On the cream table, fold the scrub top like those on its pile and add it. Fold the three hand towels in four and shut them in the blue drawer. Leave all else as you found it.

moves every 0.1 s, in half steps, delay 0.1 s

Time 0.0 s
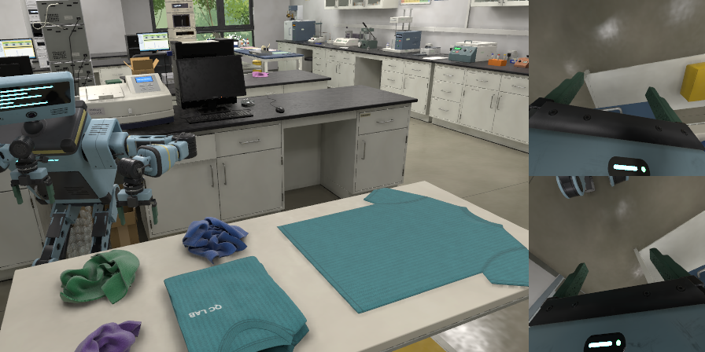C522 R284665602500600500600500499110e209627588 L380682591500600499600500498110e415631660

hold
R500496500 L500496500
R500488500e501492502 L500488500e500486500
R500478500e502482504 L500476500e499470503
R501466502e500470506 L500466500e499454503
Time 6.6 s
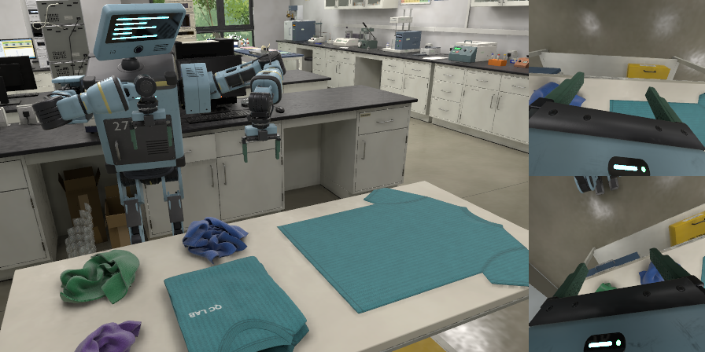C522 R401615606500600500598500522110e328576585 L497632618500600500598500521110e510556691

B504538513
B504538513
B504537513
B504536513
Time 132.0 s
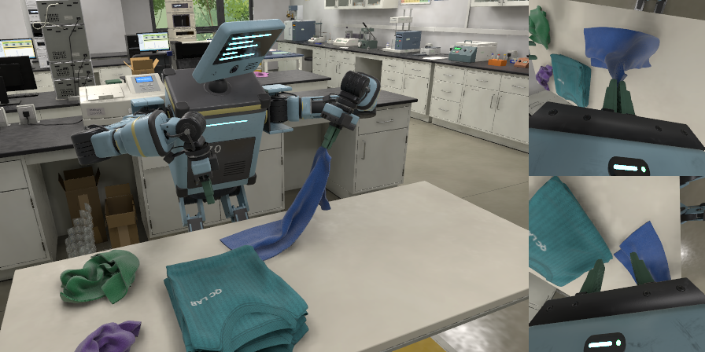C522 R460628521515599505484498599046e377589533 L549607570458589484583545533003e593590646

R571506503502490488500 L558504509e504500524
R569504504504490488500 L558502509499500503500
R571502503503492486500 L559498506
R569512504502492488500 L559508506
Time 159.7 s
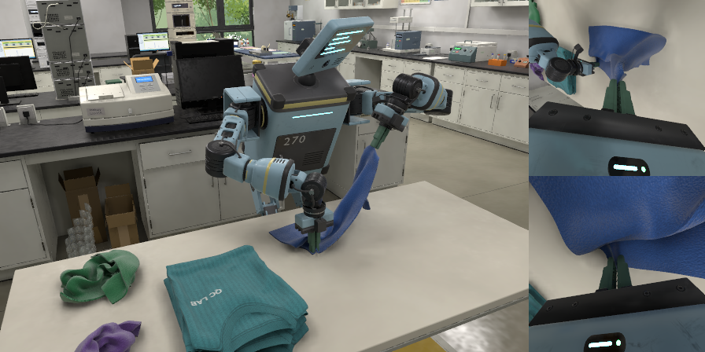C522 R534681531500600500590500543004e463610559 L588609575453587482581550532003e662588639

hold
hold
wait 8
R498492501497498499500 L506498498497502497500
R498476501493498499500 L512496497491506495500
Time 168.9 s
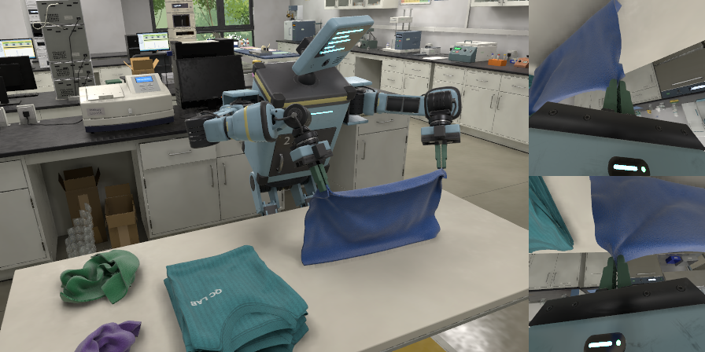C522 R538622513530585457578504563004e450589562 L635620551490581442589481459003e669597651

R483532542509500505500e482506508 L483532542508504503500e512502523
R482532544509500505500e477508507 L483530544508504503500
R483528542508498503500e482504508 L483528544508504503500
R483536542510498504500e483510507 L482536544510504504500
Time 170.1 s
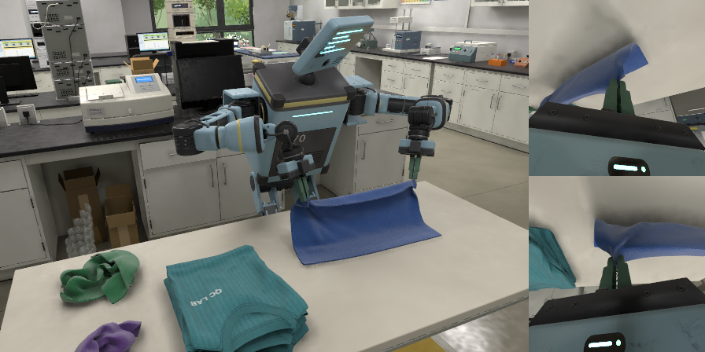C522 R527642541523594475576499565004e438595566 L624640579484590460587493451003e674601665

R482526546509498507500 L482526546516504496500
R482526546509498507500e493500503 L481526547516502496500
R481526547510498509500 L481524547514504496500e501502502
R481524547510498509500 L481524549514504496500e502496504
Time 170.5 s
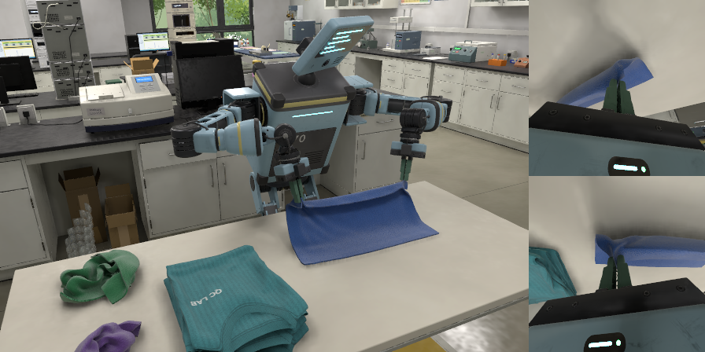C522 R523648551518597482576498566004e436597567 L620646589486594470586496448003e675602666

R481524547508500508500 L481522547513504495500
R481524543508500508500 L483524544513502495500
R489514526506498504500 L490514528510502498500
hold
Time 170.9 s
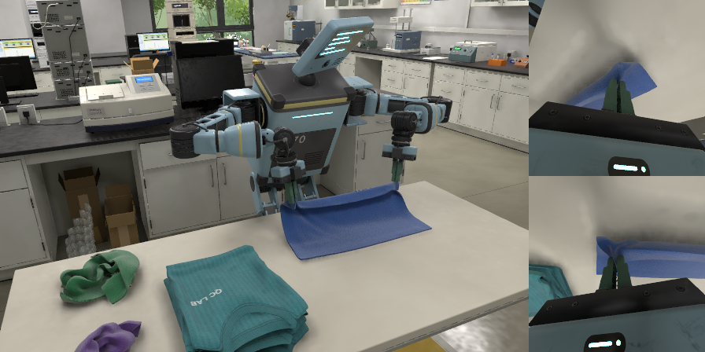C522 R519653561512599488575499566004e435598568 L616651599489597479584498446003e675603667

L500500500
R500500500
hold
hold
R506498484508506503500 L506498484509498501500
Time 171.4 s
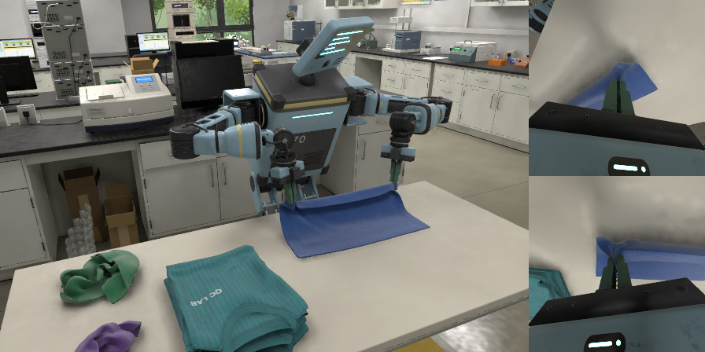C522 R519653562512599489575498566004e435598568 L616652600489598481584499446003e675603666

R513496469516510506500 L513496469516498502500
R519494462519512509500 L516494461519496503500
R519496462516512508500 L516496461519496503500
R519506462514512507500 L516508461518496501500
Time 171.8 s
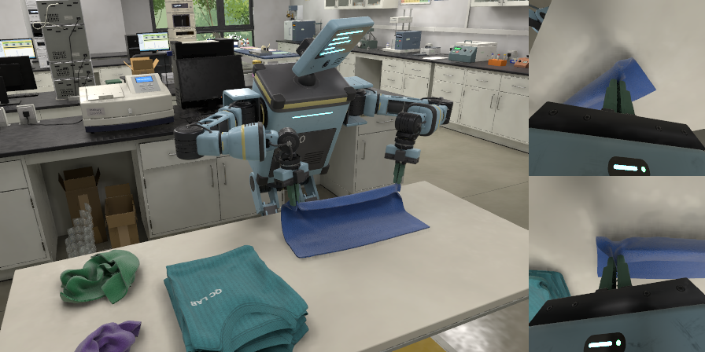C522 R521653557507600498579495561004e440598565 L618651595488599490585505448003e673603660

R518520460512510508500 L518522460515496500500
R517528458511508506500 L520528459513496501500
R519528457511508506500 L519528457513494501500
R519526457509510507500 L517526458513494499500
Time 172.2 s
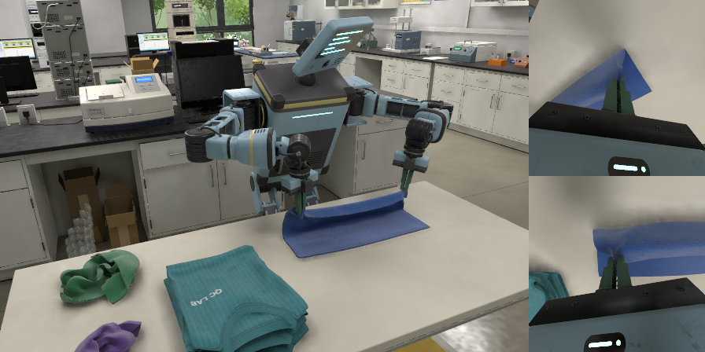C522 R525656548502600508584494555004e449600561 L622654586487599502586512451003e669604651

R517526458509510507500e543504489 L515528459512496497500
R515532463504510505500 L515532463507496497500
R515536468497510503500 L513536469502494495500
R515538472494510502500 L513536473498494494500e488504481
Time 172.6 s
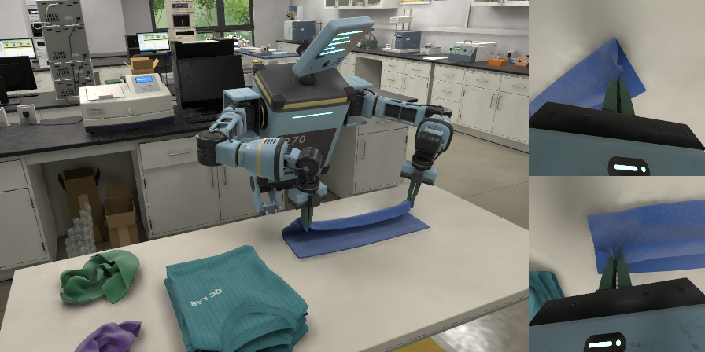C522 R529662539498599514587495548004e458602559 L625661577488599510588516456003e664607642

R514536470494510502500 L513538473498496494500e486506482
R514538470494510502500 L512538471498496494500
R512538471494510502500 L511538474500494494500
R511534478493508499500 L507532480494496492500
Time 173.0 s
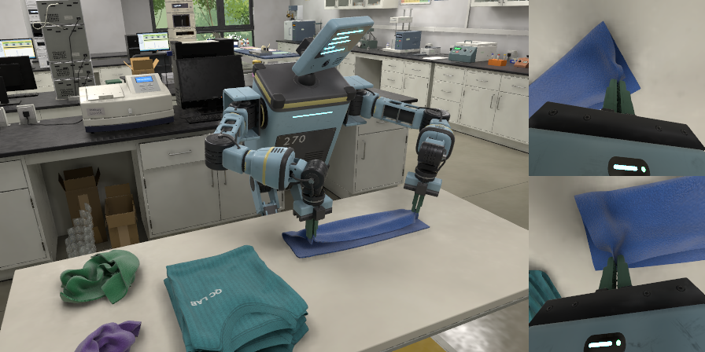C522 R532670533496599511591499542004e464605558 L628669571491599509590511459003e661609638

R506524484488506496500 L505524485490500491500
R504522490487506495500 L504524490488500492500
R504520490487506495500 L505522491490498491500
R503514492 L502516495493500494500
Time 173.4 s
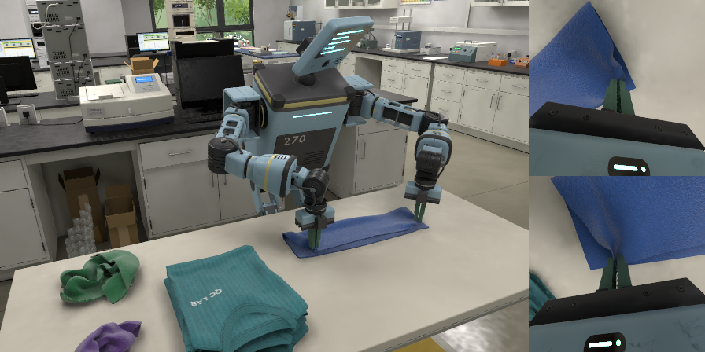C522 R533677529499600503593500538004e465608558 L629675567497600503591504460003e659611637

R501506497 L501508497497500497500
hold
hold
R491504493500500500540 L509504496500500500535
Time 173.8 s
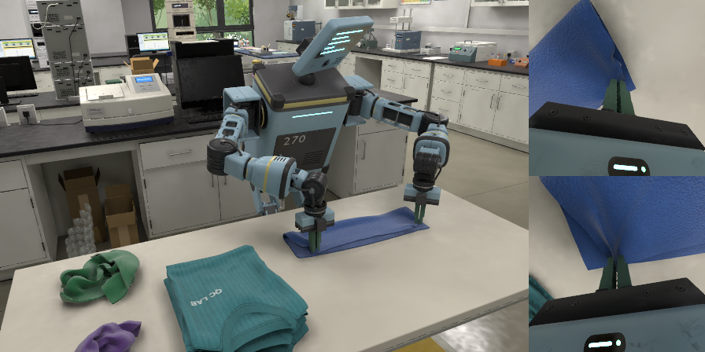C522 R534679529500600500593500537004e464609559 L629676567500600500592500460003e659612637

R482506488500500500540 L517502493
R476504484500502500540 L520502492
R475498487 L518498492
R479486491 L517486493
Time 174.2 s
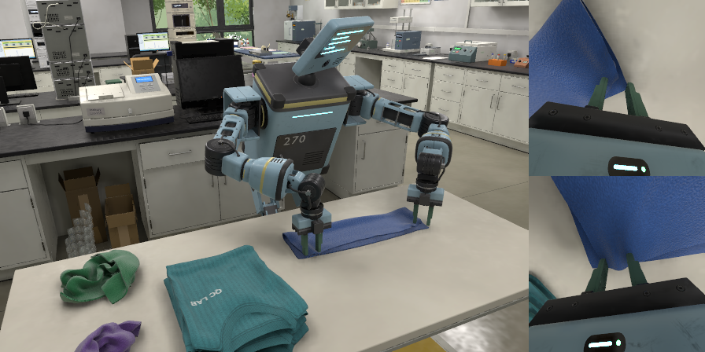C522 R531679526500600500593500537041e462609559 L632677566500600500592500460038e659612637

R488470496500498500500 L513472495500502500500
R500454504500488500500 L499456498500510500500
R508446514500476500500e497470497 L486446504500518500500
R509440516498472501500e498464496 L480444504500522500500
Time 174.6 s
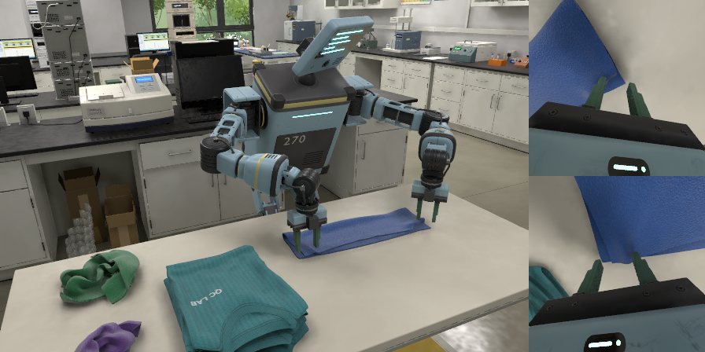C522 R528673526500600500592500540052e459607559 L634671565500600500590500457038e660609637

R510440518500470500500 L481442506502522499500
R510440518500470500500 L481444506502522499500e500470496
R510440518500472500500 L480444504500524500500e500468496
R512440519500472500500 L480444504500524500500e500470496
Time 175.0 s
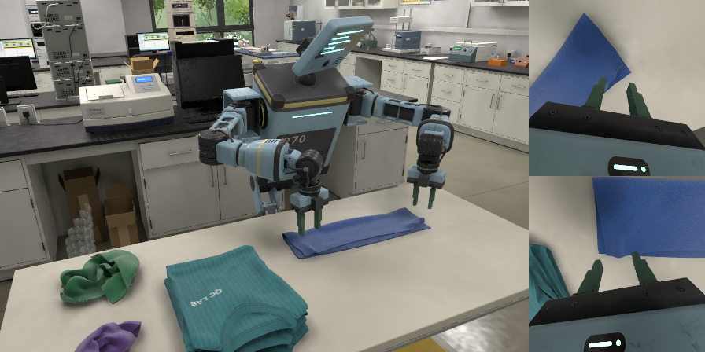C522 R530660529500600500581500559052e458600559 L630659566500600500582500443038e660603636

R511446517501474502500 L481446506500522500500
R506466510501484502500 L489466505500512500500
R503486503500494500500
hold
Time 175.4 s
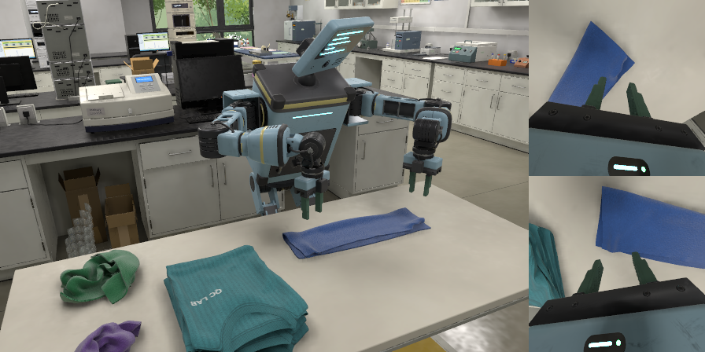C522 R532649533500600500569500572052e459595558 L626648567500600500573500431038e660598636

hold
R482496510498490501508 L476502495500486500528
R466490518496482500500 L455504491500472500500
R458486519494478500500 L443504489500468500500
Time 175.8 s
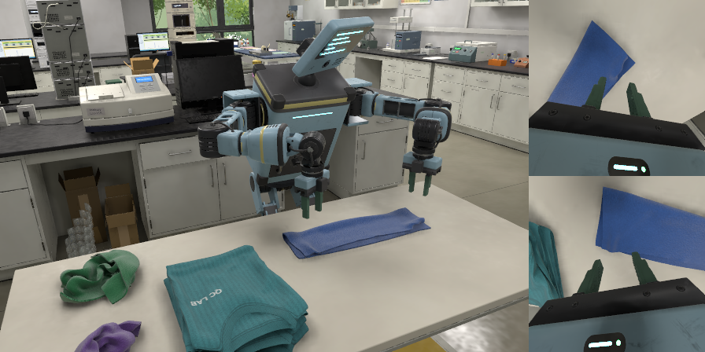C522 R531649533500600499567501575055e458595559 L625648567500600500576500434038e660598635

R459486521496476500500 L446504490500468500500
R462486522496476500500e452490515 L448506489500466500500
R461486521494478500500e453490517 L448506489500466500500
R459486521494478502500e458490518 L448506489500468500500
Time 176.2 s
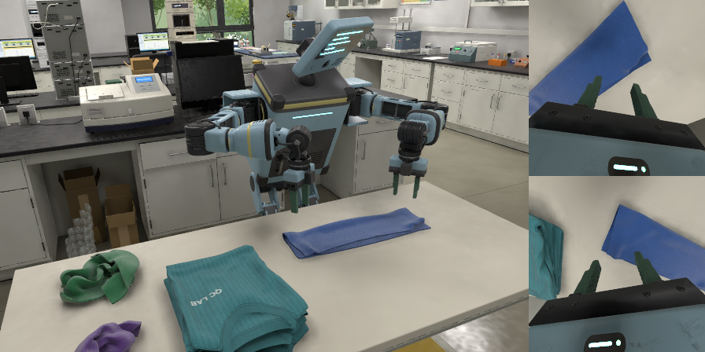C522 R522646538501600495553504585060e447593562 L613649564500600500589500455060e654600629

R461486521496478500500 L448506489500468500500
R462488522496478500500 L448506489500466500500
R462486522496476500500 L448504489500466500500
R461486521494476502500 L448504489500468500500e467500473
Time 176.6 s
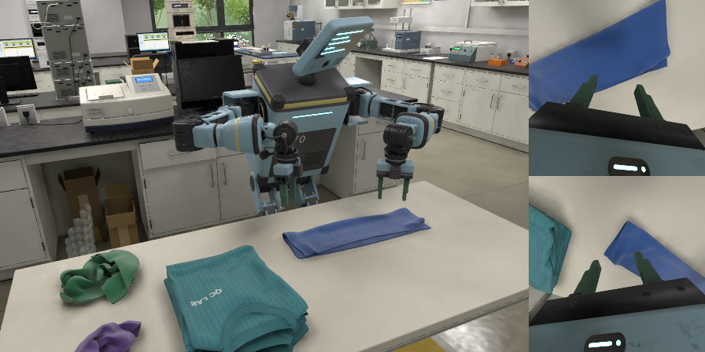C522 R514643543502600491538507592060e438592566 L601651562500600500598500479066e648601623

R461486521494478502500 L446506490500468500500e468498474
R461486521496478500500 L446504490500466500500
R461486521496478500500 L448504489500466500500
R462486522494478500500 L448504489500468500500
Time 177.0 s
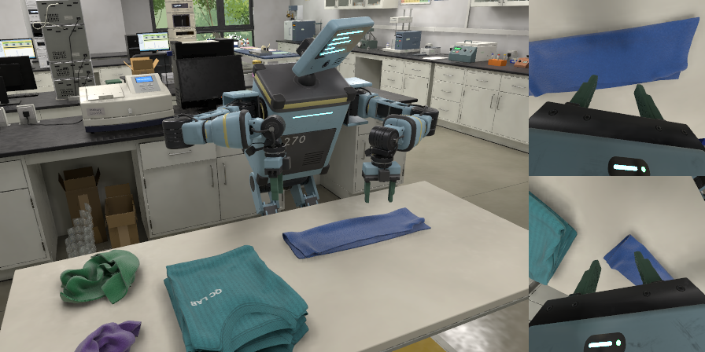C522 R506640548503599488521511597060e428592572 L590652560500600500600500504066e641601617

R462488522494476502500 L448506489500468500500
R461486521496476502500 L448506489500468500500
R465486519496480500500 L450504490498470501500
R479492513497488499500 L470502495498480501500
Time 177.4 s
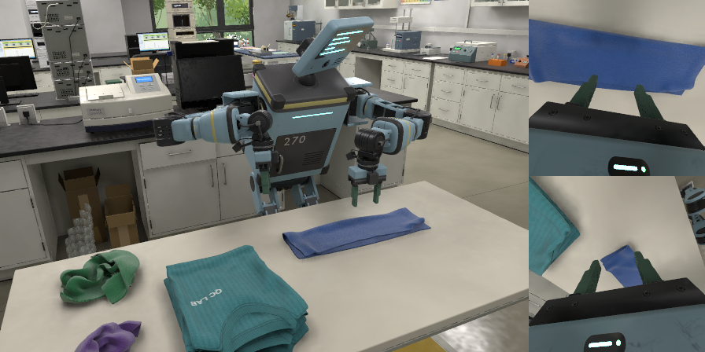C522 R497636552505599485503515599060e419592579 L578653557500600501596500528066e632602612

R493498505
hold
hold
L499530498
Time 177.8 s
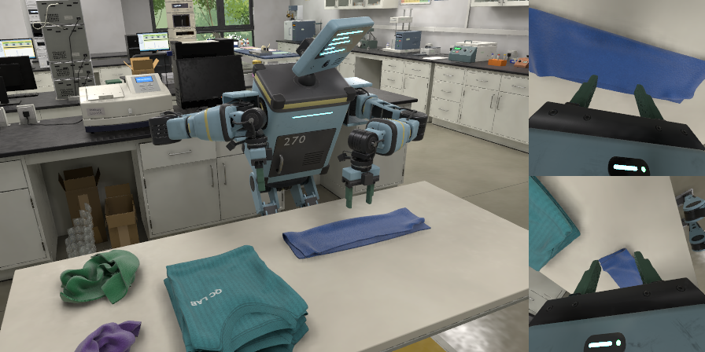C522 R494635554507598484498516599060e416592582 L574653557500600500593500537066e629602611

L497558499500502500500e496524502
L500570500e496528502
L502568499500502500500
L500570500
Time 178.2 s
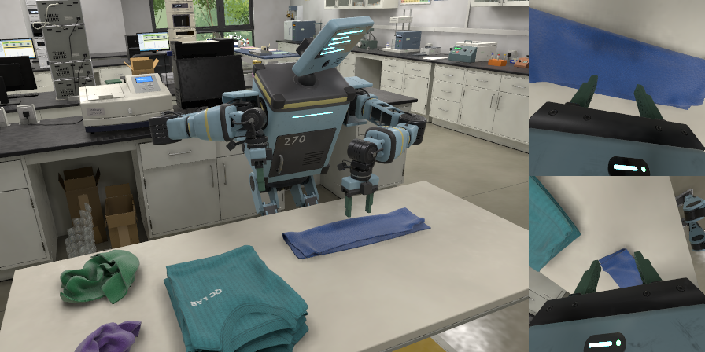C522 R494635554507598484498516599060e416592582 L574663556500600500593500536066e629607611

L500564500500502500500
L500544500
L500526500
L500516500
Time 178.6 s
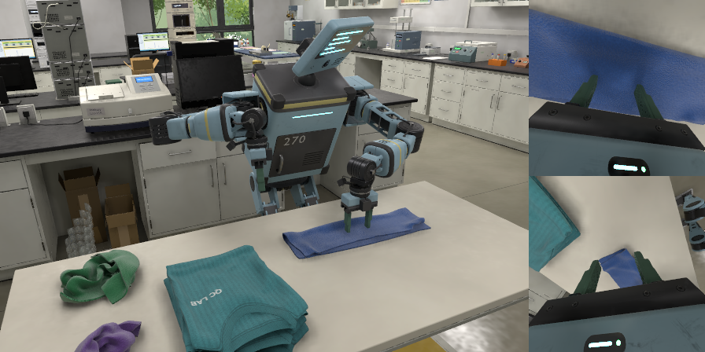C522 R494635554507598484498516599060e416592582 L574676556500600500594500535066e627614612

L500514500
hold
L500508500
hold
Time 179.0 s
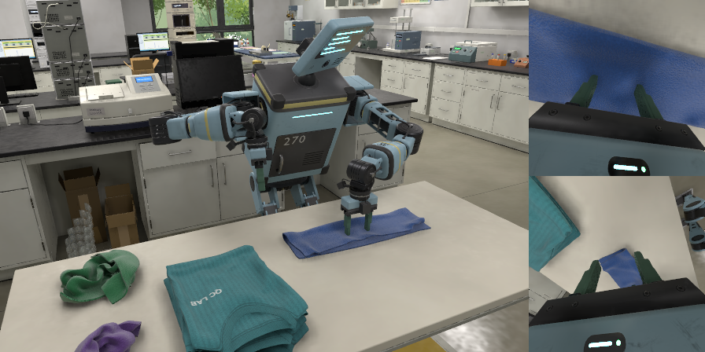C522 R494635554507598484498516599060e416592582 L574678556500600500594500535066e627615612

hold
L500508500500500500492
hold
hold
L501508502500500500492
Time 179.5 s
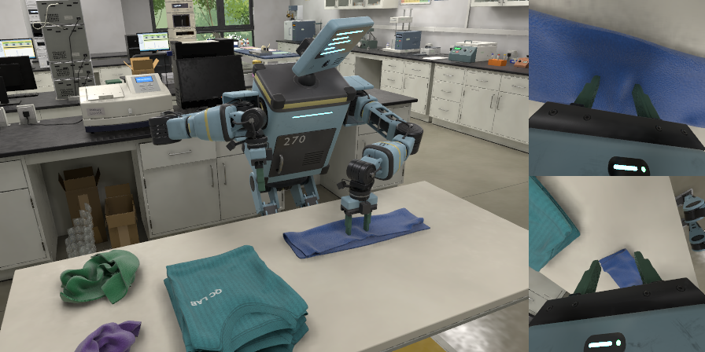C522 R494635554507598484498516599060e416592582 L574678556500600500594500535058e627615612

hold
L501508502500500500492
hold
L500508500500500500492
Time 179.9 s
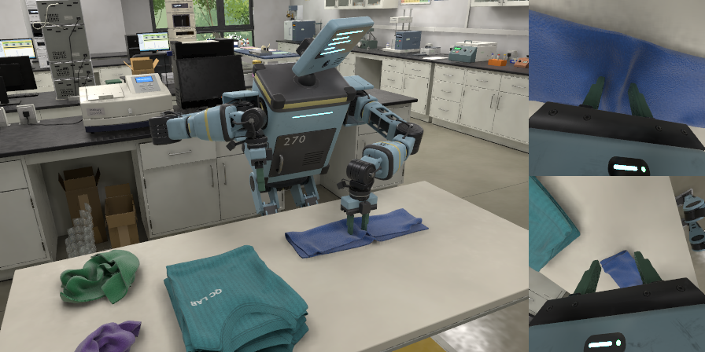C522 R494635554507598484498516599060e416592582 L574678556500600499594500535043e627615612

hold
L501508502502500499492
hold
L501508502501500502492
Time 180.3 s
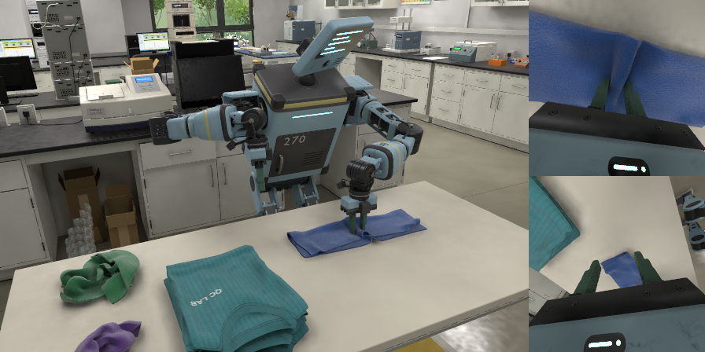C522 R494635554507598484498516599060e416592582 L574678556500600500594500535028e627615612

hold
L503508501500500500492
hold
L500508500502498499494
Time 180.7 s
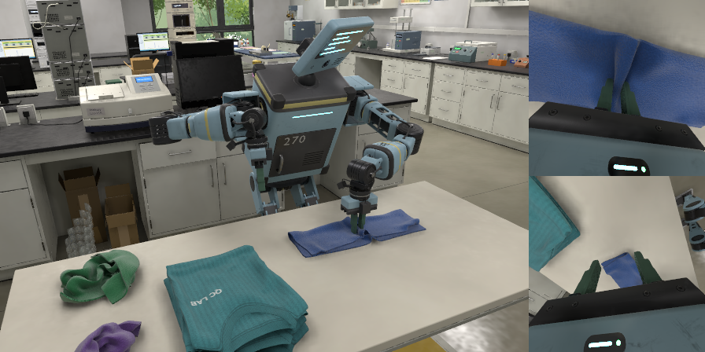C522 R494635554507598484498516599060e416592582 L574678556500600499594501535015e627615612

hold
hold
hold
L500508500500500500495
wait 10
L501494502
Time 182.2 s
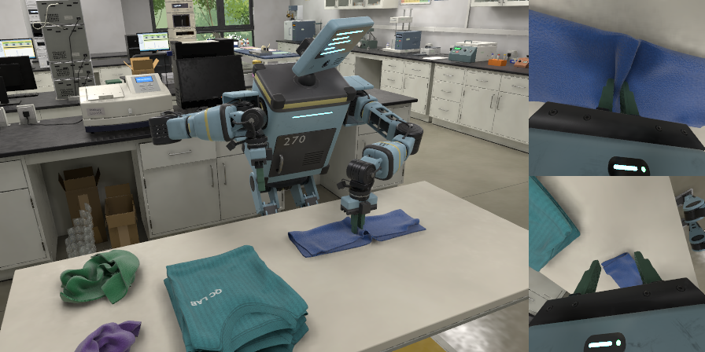C522 R494635554507598484498516599060e416592582 L574678556500600500594500535013e627615612

L501480502
L502470499500500500492e506478498
L502464499
L501464502500500500497
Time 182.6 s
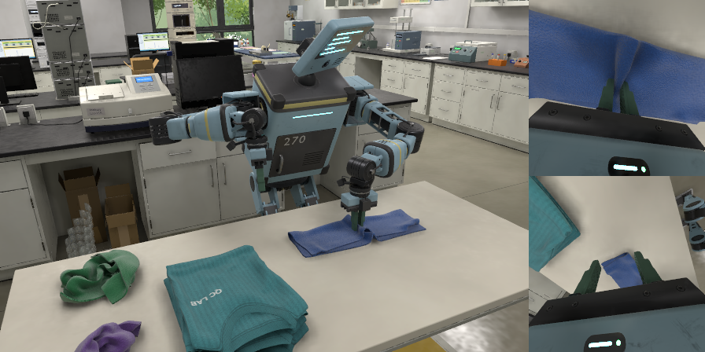C522 R494635554507598484498516599060e416592582 L574674556500600500594500535009e628613612

L499464503
R503500501501498497500 L501454502500502500497
R505500502503496492500 L502442504502502499497
R505500502504496490500 L502436506500502500497
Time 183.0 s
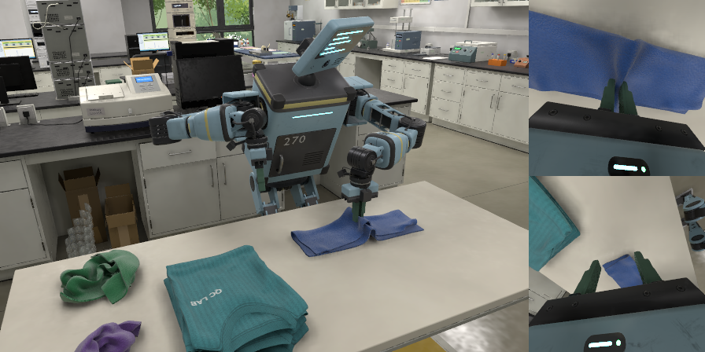C522 R494635554507598484498516599060e416592582 L574667557500600500594500535009e629608611

R505500502506496489500 L503436507500504500497
R506500504507496491500 L504434505500504500497e506462500
R508500503505496491500 L504436505502502499497e504460500
R505500502504496490500 L504436505502502499497e505464502
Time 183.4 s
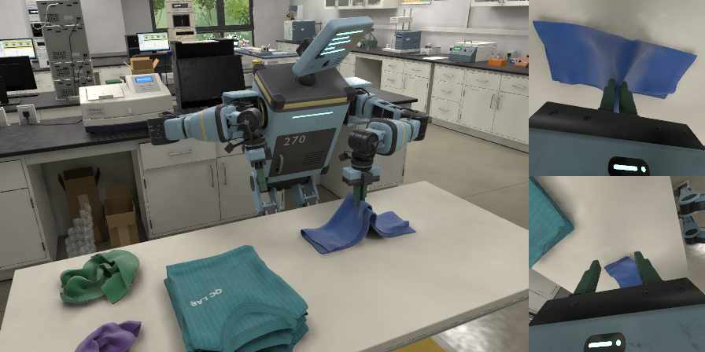C522 R496635555515598489496512599060e414593584 L575652558500600500595500532009e631601611

R505500502504496490500 L502436506501504502497e502466499
R506500504505496491500 L502434506500504500497
R508500503505496491500 L502434506500504500497
R505500502504496490500 L502436506500504500497
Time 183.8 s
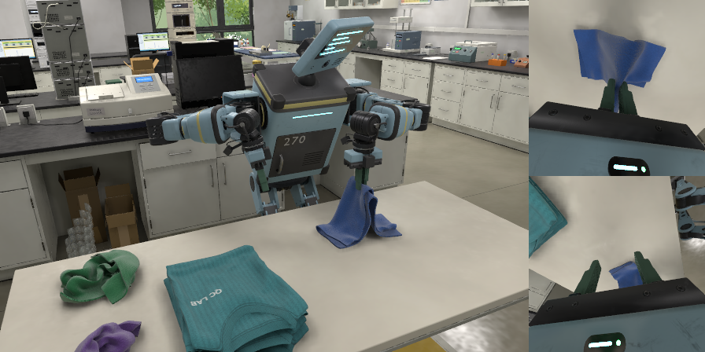C522 R497635555523597493494509599060e413593586 L576637559500600500595500530009e631593611

R505498502504496490500 L505440507500504500497
R506498504505496491500 L508452510500512500497
R508500503503496492500 L514468514500522500497e514468512
R508500503503496492500 L519476514502526499497e518462516
